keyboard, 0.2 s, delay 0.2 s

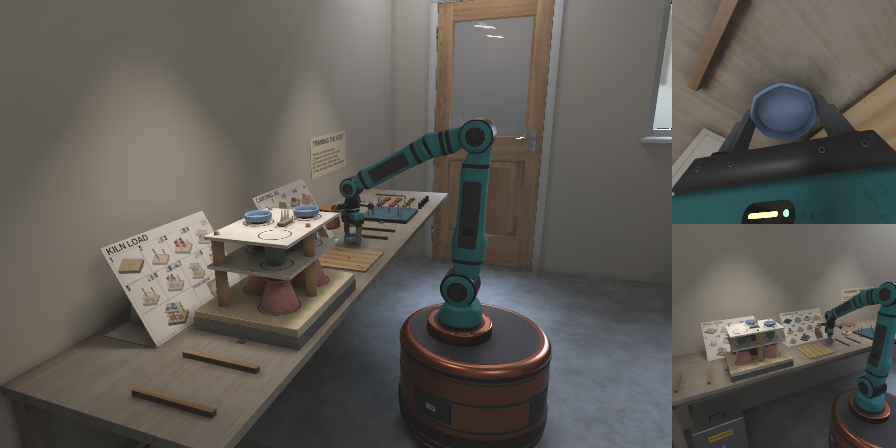R 54 620 1958, 0 100 0, 51 0 -86, 80. Base. Camera 648, -1 27 96, 100 3 0

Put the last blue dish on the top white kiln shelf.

> a10 r29 s31 x10
